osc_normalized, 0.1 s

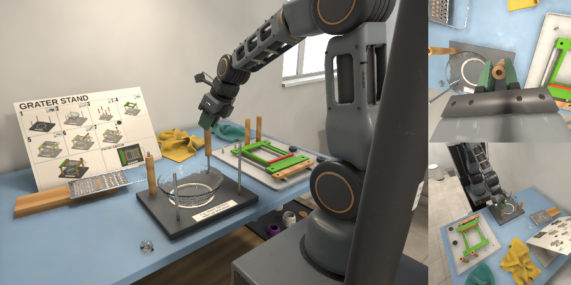R 511 15 1052, 48 15 -86, 31 -95 1, 21. Base. Camera -163 477 1305, 76 -54 -36, -59 -81 -2

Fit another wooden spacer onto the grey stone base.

[0.001, -0.001, -0.112, 0.000, 0.000, 0.000, 1.00, 0.000, 0.000, 0.000]
